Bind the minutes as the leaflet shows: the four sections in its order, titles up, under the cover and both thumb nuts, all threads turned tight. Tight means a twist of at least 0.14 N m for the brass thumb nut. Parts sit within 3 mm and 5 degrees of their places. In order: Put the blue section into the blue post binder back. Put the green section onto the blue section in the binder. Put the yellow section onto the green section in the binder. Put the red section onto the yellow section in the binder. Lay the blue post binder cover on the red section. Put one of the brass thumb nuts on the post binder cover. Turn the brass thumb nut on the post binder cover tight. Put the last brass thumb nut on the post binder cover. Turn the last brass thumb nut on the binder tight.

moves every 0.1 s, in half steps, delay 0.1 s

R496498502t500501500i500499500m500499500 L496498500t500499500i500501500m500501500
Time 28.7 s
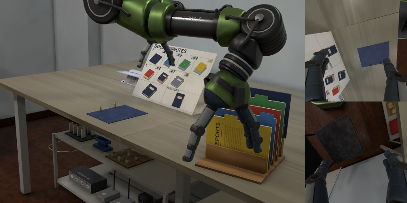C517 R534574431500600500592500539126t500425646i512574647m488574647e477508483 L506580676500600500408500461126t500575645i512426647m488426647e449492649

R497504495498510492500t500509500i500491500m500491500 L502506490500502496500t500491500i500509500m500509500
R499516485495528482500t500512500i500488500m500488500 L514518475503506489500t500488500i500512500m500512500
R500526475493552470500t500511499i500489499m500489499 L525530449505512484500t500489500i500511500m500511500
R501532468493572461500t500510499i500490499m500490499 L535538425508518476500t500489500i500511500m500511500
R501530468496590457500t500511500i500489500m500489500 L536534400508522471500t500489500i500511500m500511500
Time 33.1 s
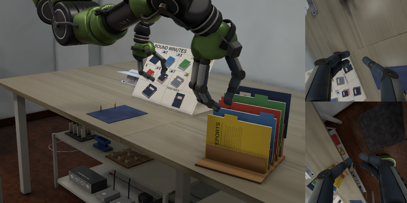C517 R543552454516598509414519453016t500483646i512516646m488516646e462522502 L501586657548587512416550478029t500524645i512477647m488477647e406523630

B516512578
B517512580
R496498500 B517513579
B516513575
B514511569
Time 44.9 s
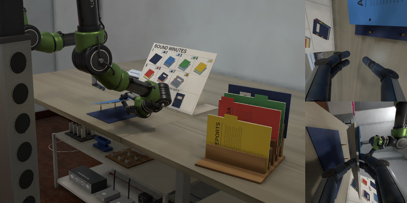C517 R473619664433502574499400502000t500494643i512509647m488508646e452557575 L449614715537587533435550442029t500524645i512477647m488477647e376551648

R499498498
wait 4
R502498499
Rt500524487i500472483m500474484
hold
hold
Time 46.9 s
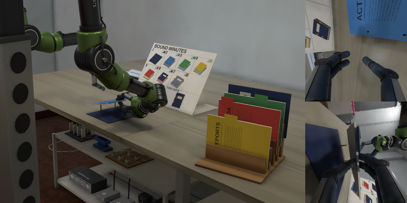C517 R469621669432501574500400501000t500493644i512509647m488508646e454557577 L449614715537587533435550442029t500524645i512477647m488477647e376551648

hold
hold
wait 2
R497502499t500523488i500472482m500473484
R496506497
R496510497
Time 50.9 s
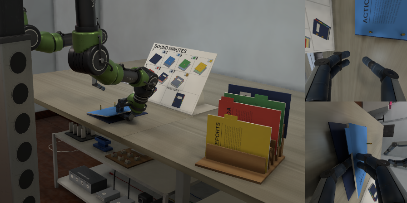C517 R470632668442551563465414538005t500486647i512509645m488509645e449558573 L449614715537587533435550442029t500524645i512477647m488477647e376551648

R531492464500502500500t500495499i500505501m500506501
R545480456499506503500t500496499i500504501
R562456459494530514500t500499499
R575430467491556530500t500501500i500502501
R589410476486582543500m500501500
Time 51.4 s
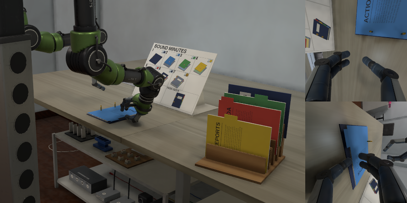C517 R480627661447549569476413543017t500481645i512515646m488515646e447557571 L449614715537587533435550442029t500524645i512477647m488477647e376551648

R597400479485596553500
R603398473482604557500t500501500
R609398466481608559500
R609402454482608561500
R610408443480608562500
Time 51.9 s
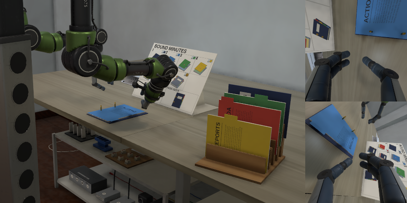C517 R501607656486546588541422547016t500483646i512516647m488516646e443557569 L449614715537587533435550442029t500524645i512477647m488477647e376551648

R611412431481608564500
R610416420483606563500
R611422410485606562500
R610426404487608561500
R611430397490608559500
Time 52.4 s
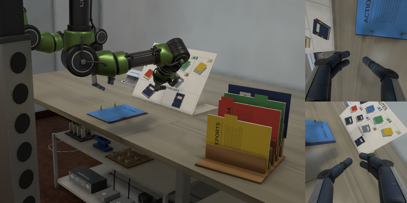C517 R524591640526558577589454504016t500483646i512516647m488516646e443557571 L449614715537587533435550442029t500524645i512477647m488477647e376551648

R609434394494608557500
R607436390498608557500
R608438387503608557500
R606442384508608559500
R606444384511610560500
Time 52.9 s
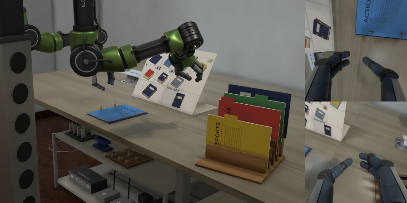C517 R546579618546574548579490440016t500483646i512516647m488516646e451557573 L449614715537587533435550442029t500524645i512477647m488477647e376551648

R604448383515610560500
R604452383518610561500
R602462384521608561500
R601470386522606563500
R596482394518600561500
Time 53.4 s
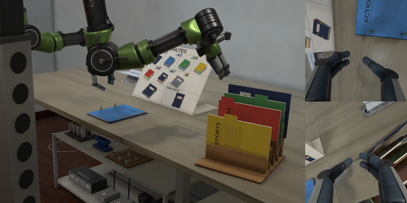C517 R565572597540588527523519404016t500483646i512516647m488516646e468556571 L449614715537587533435550442029t500524645i512477647m488477647e376551648

R590492401514594558500
R579502414509582552500
R569510425506570546500
R553520441503556537500
R539524455500542527500
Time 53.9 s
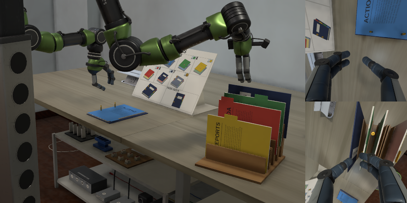C517 R582572578516597518455523414016t500483646i512516647m488516646e485550566 L449614715537587533435550442029t500524645i512477647m488477647e376551648

R522520473499526516500
hold
R502502495
hold
hold
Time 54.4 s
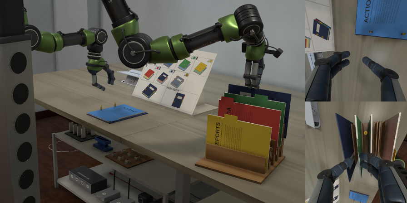C517 R585575574511598516444519419016t500483646i512516647m488516646e488549565 L449614715537587533435550442029t500524645i512477647m488477647e376551648

R497516499
R496534497499502498500
R496548497
R496550497
R497548499500500500500
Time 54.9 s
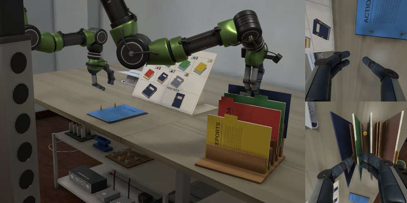C517 R585582574511598516444519420016t500483646i512516647m488516646e486549566 L449614715537587533435550442029t500524645i512477647m488477647e376551648

R497542499
R496536500
R497526499
R497516499
hold
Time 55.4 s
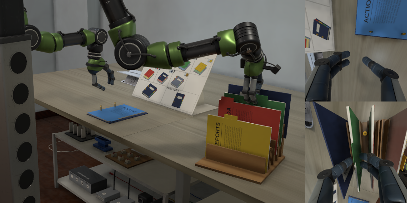C517 R585588574511598516444519420016t500483646i512516647m488516646e485550566 L449614715537587533435550442029t500524645i512477647m488477647e376551648

R497502499
hold
hold
hold
R497496499496500502500t500504500i500496500m500497500
R497496499495500503500t500505500i500495500m500496500
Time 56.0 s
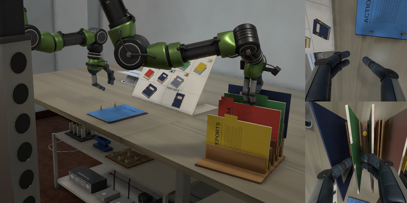C517 R585589574510598515444518419013t500485646i512514647m488514646e485550566 L449614715537587533435550442029t500524645i512477647m488477647e376551648

R498496501t500505500i500495500m500496500
Rt500505500i500495500m500496500
Rt500505500i500495500m500496500
Rt500505500i500495500m500496500
Rt500500499i500500499m500495500
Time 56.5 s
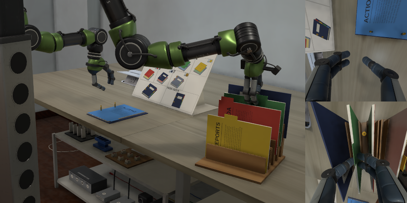C517 R585589574510599513444516419003t500490646i512509647m488509647e486550566 L449614715537587533435550442029t500524645i512477647m488477647e376551648

Rt500507496i500494497m500496498
Rt500519490i500485493m500487494
Rt500530482i500477488m500479488
Rt500531480i500475486m500477487
hold
R496496500m500477487
Rt500529481
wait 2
R497482499
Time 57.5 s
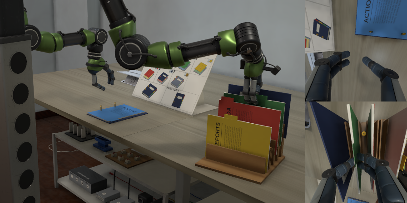C517 R585589574509599513443516419000t500492645i512508646m488508646e486550566 L449614715537587533435550442029t500524645i512477647m488477647e376551648

R497464499500500500500
R497438499495500503500
R498412501491500505500
R496384497488502506500
R492362493484502504500
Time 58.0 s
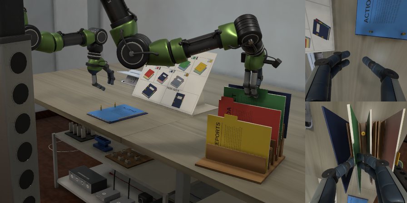C517 R585577574507599509443512419000t500492644i512508646m488508646e489548567 L449614715537587533435550442029t500524645i512477647m488477647e376551648

R475350482486502490500
R456346471489498470500
R430350469489492454500
R412356478489482440500t500527483i500474486m500476486
R402368506485466429500
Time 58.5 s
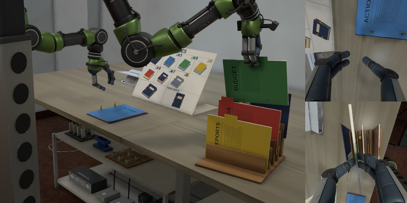C517 R577548570527596501448515416000t500493644i512508646m488508646e486550566 L449614715537587533435550442029t500524645i512477647m488477647e376551648

R403382539482450422500
R415404576480434418500
R432426603480424418500
R448448626483416419500
R459466638485414420500
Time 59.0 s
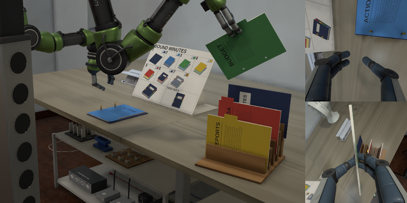C517 R564531581567574508490520402000t500493644i512508646m488508646e465556570 L449614715537587533435550442029t500524645i512477647m488477647e376551648

R463484646487414419500
R461500646489414418500
R455522647489414418500
R448542642489414418500
R439566633488416421500
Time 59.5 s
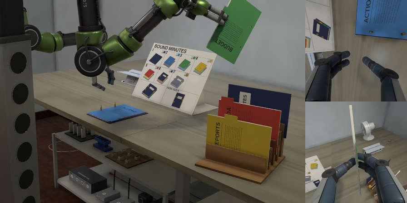C517 R558529610581535547551497414000t500493644i512508647m488508646e449558573 L449614715537587533435550442029t500524645i512477647m488477647e376551648

R430584620488418425500
R420600607486422430500
R414608594487424437500
R407614582490426442500
R402614571492426446500t500526484i500473485m500475486
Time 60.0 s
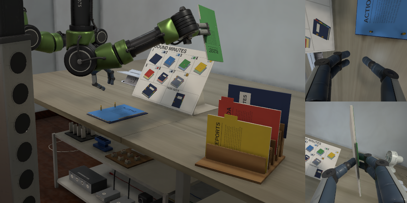C517 R542548635552506585577454456000t500493644i512508647m488508646e444557572 L449614715537587533435550442029t500524645i512477647m488477647e376551648

R396614563496428450500
R392612556499428451500
R389612551505428453500
R388612549508430451500
R387614548513432451500
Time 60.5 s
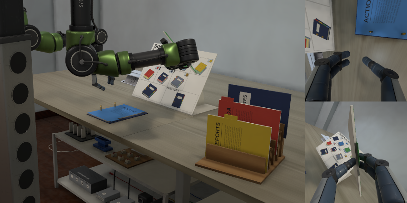C517 R523568647511497599571431490000t500493644i512508647m488508646e445557572 L449614715537587533435550442029t500524645i512477647m488477647e376551648

R390614548516434449500
R392616547517436446500
R394618548518438443500t500526485i500472484m500475485
R396618547520442442500
R400618546520446442500
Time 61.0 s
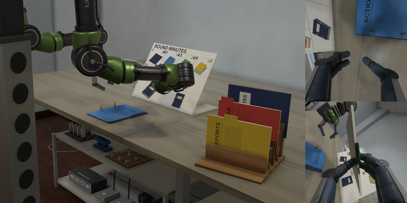C517 R501591657465490593543410507000t500493644i512508647m488509646e452557574 L449614715537587533435550442029t500524645i512477647m488477647e376551648

R408610539517452446500
R417602536515460451500
R430588530512468458500
R440574527509474466500
R451556523507482474500
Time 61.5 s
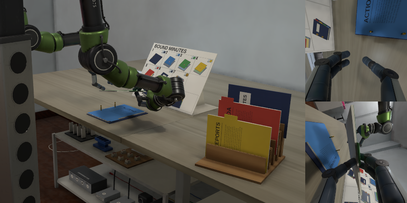C517 R483613665436498577507400503000t500493644i512508647m488509646e457557579 L449614715537587533435550442029t500524645i512477647m488477647e376551648

R463542519504488482500
R478524514t500525486i500472483m500474484
hold
hold
hold
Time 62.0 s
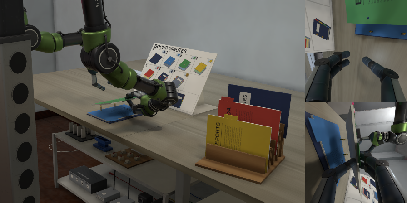C517 R479619668432502573499400501000t500493644i512508647m488509646e458557580 L449614715537587533435550442029t500524645i512477647m488477647e376551648

R497498499
hold
R496498500
R488502511500498500500
R477506521500496500500
R472510528500494500500
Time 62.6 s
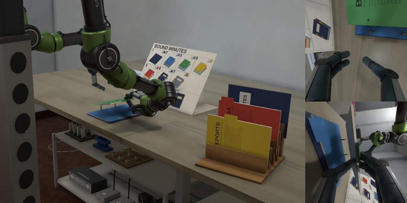C517 R477619670431502572499400502000t500493644i512508647m488509646e458557581 L449614715537587533435550442029t500524645i512477647m488477647e376551648

R471510526501494502500
R481508519
Rt500524487
R495502503
hold
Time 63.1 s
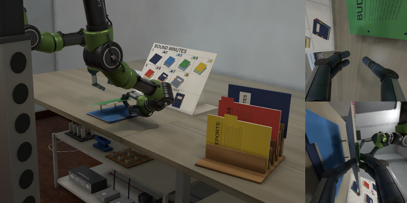C517 R474621673430502571499400501000t500493644i512508647m488508646e460556583 L449614715537587533435550442029t500524645i512477647m488477647e376551648

R497502499
hold
hold
Ri500471482m500473484
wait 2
R498504496
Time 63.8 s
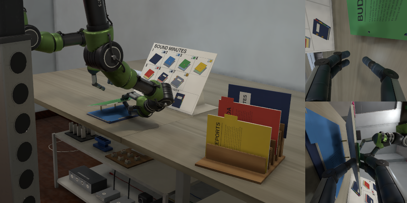C517 R474621673430502571499400501000t500493644i512508647m488508646e460556583 L449614715537587533435550442029t500524645i512477647m488477647e376551648

R500510496
R502510495
R502508495
R502504499
R501502502
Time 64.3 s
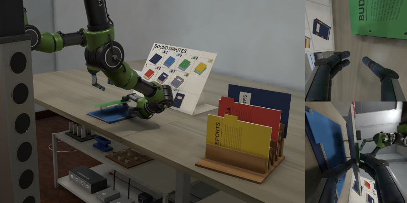C517 R474623673430501571499400501000t500493644i512508647m488508646e461556584 L449614715537587533435550442029t500524645i512477647m488477647e376551648

R497502504
R494502501
R492502497
R495502494t500523488m500473483
R497502495
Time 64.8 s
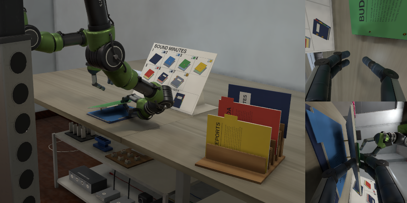C517 R474624673430502571499400501000t500493644i512508647m488508646e461556585 L449614715537587533435550442029t500524645i512477647m488477647e376551648

R499502498499500498500
R500506500493500490500
R499508503485500483500
R498512501476500476500
R496514502472500472500
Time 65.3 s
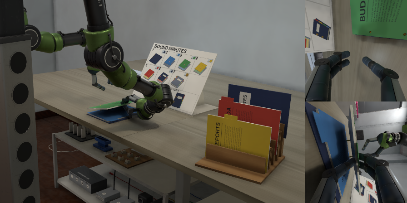C517 R474626673430511571492401508000t500492644i512508646m488508646e459556583 L449614715537587533435550442029t500524645i512477647m488477647e376551648

R497516499471500470500
R499516498470500468500
R499516498470500468500
R499514498473500469500t500526486m500475484
R499510498480500479500
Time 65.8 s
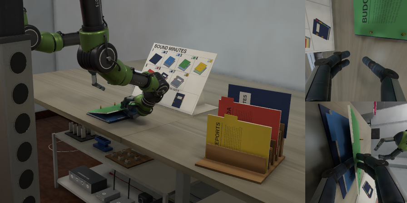C517 R474630673435539565473408528000t500491645i512507646m488506645e455557580 L449614715537587533435550442029t500524645i512477647m488477647e376551648

R499506498489500488500
Rt500528484i500474484m500477486
R499500498498500496500
hold
R499498498
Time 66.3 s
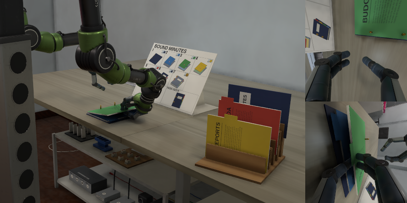C517 R474631673437546563468411532000t500490646i512506645m488506644e454557580 L449614715537587533435550442029t500524645i512477647m488477647e376551648

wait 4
R501500497
hold
Rt500529483m500478487
hold
hold
R501496497t500516492i500486493m500488494
R503496496t500499500i500499500m500499500
R505496493t500499500i500501500m500501500
R508498489t500498500i500503500m500503500
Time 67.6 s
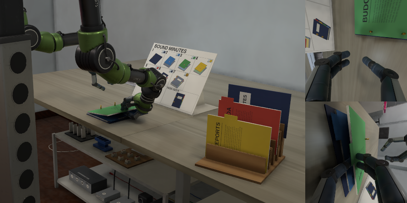C517 R475631672437546563468411532004t500487647i512508646m488508645e454557580 L449614715537587533435550442029t500524645i512477647m488477647e376551648

R513500482t500498500i500504500m500504500
R519498476t500495499i500506500m500507500
R532492465501502502500t500495499i500506501m500506501
R545480456500506504500
R564454453495530516500t500499499
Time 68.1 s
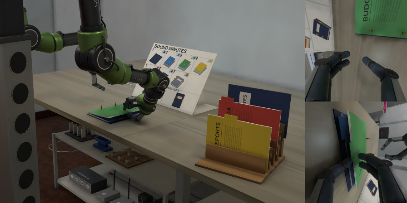C517 R479630667438545564469411533016t500481646i512514646m488514645e454557578 L449614715537587533435550442029t500524645i512477647m488477647e376551648

R581428456491556530500m500501501
R594408460487580545500t500501500i500501500m500501501
R605396459486596555500
R610394452485604562500t500501500
R612394442482606566500t500501500
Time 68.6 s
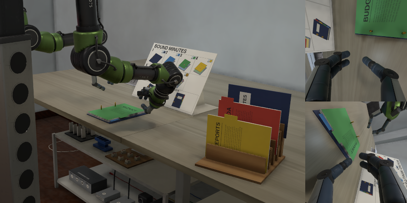C517 R501611658470537588521413544017t500482645i512516647m488516647e450558573 L449614715537587533435550442029t500524645i512477647m488477647e376551648

R612398430483608567500
R611404419483606567500
R608410408483606567500
R604416396485604566500
R599422387489604565500
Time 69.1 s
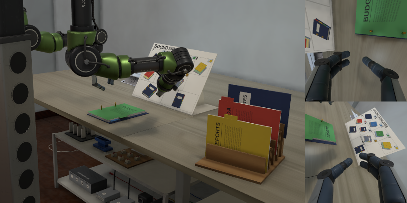C517 R521595644513543589575437519016t500483645i512516647m488516647e445557571 L449614715537587533435550442029t500524645i512477647m488477647e376551648

R598428381490604564500
R594434377494604562500
R591440371497604560500
R586444367502604560500
R584450362505606561500
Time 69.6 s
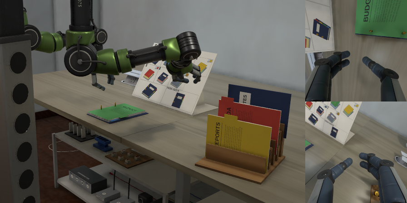C517 R543582616550561561586477454016t500483645i512516647m488516647e445557573 L449614715537587533435550442029t500524645i512477647m488477647e376551648

R579456357507606562500
R574462353513608563500
R569470351517608563500
R565478349521608566500
R561494349522606568500
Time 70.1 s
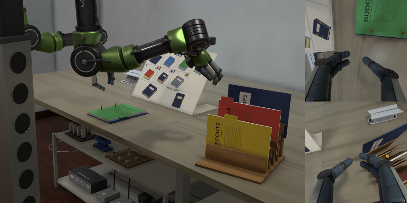C517 R557576586551580530535512407016t500483645i512516647m488516647e453557572 L449614715537587533435550442029t500524645i512477647m488477647e376551648

R557506349523604569500
R550520354520598569500
R543528362519590567500
R536536380515578560500
R527538396512566553500
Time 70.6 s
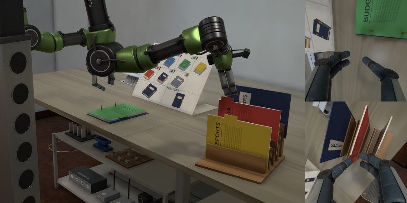C517 R566581559525595518466526409016t500483645i512516647m488516647e468555565 L449614715537587533435550442029t500524645i512477647m488477647e376551648

R519540420508552541500
R512536440505538531500
R504526464
R501514481500512509500
hold
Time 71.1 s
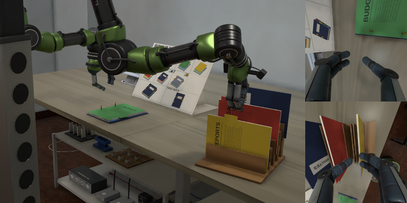C517 R568587549512598518444521420016t500483645i512516647m488516647e475553561 L449614715537587533435550442029t500524645i512477647m488477647e376551648

hold
R497498499
hold
hold
hold
R496498500
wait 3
